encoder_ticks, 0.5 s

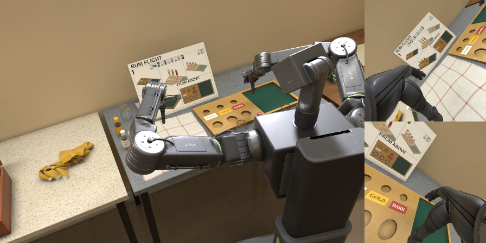R joints 114 21 -111 97 -106 67 -98, 569 -29 153, 0 0 -100, 100 0 0, 81, tips 13 -11 103, 20 89 104, 5 90 105, -9 34 56, -18 33 50. L joints 38 118 -29 124 102 -53 22, 395 408 222, 0 0 -100, -100 0 0, 81, tips 13 11 103, 20 -89 104, 5 -90 105, -8 -34 56, -18 -33 50. Torso joints 636. Base. Camera -605 437 991, 77 -8 -64, -18 -98 -9
3350,2286,786,3155,841,2810,931,81,13,-11,103,20,89,104,5,90,105,-9,34,56,-18,33,50,2481,3390,1719,3453,3207,1445,2298,81,13,11,103,20,-89,104,5,-90,105,-8,-34,56,-18,-33,50,636,0,0,2048

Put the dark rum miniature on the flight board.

3351,2290,785,3158,840,2809,931,81,13,-10,103,20,89,104,5,90,105,-9,34,56,-18,32,50,2479,3390,1723,3455,3206,1443,2301,81,13,10,103,20,-89,104,5,-90,105,-9,-34,56,-18,-33,50,636,-7,107,2048
